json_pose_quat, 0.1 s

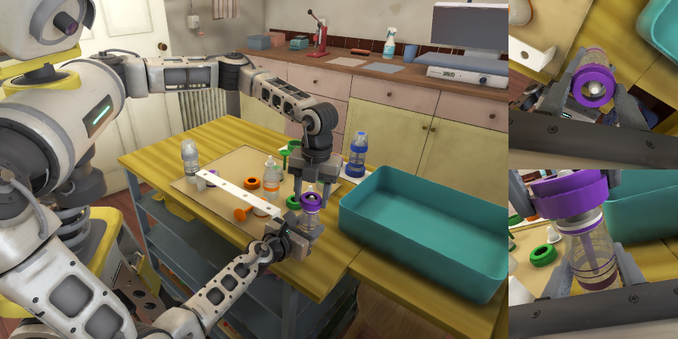R 510 102 54, 72 67 -19, 68 -73 0, 50. L 505 97 138, -1 0 -100, 88 -47 -1, 55. Base. Camera 337 -503 603, 4 85 -53, 100 -6 -2
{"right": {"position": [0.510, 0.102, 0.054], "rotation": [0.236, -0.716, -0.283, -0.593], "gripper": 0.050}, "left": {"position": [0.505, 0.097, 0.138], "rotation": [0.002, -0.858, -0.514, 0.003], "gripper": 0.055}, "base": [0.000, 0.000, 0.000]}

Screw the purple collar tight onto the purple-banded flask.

{"right": {"position": [0.510, 0.102, 0.053], "rotation": [0.236, -0.717, -0.283, -0.592], "gripper": 0.040}, "left": {"position": [0.505, 0.098, 0.130], "rotation": [0.002, -0.859, -0.513, 0.002], "gripper": 0.045}}
